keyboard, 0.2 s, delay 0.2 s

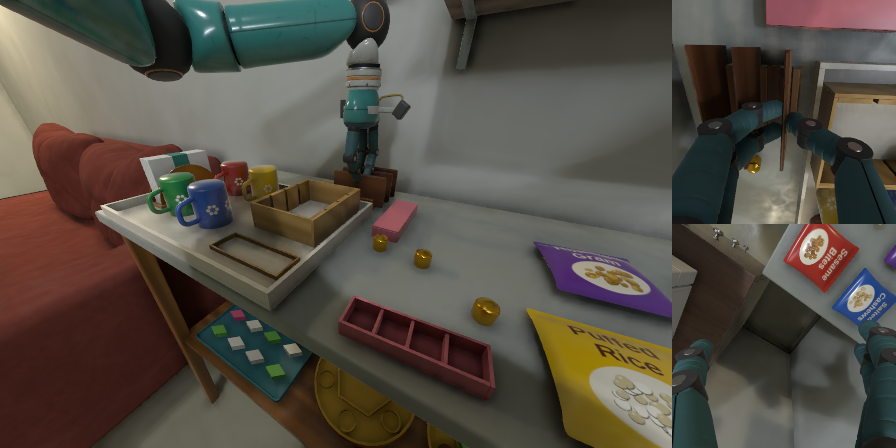R 425 -29 -48, 0 100 -1, -12 1 99, 126, tips 0 -75 146, 12 74 147, -12 74 147. L 47 124 452, 0 100 0, -52 0 -85, 0, tips 0 9 145, 12 -8 147, -12 -8 147. Base. Head 44 28. Camera 192, 0 47 88, 100 0 0

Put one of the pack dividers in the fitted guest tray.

L> r13 x1
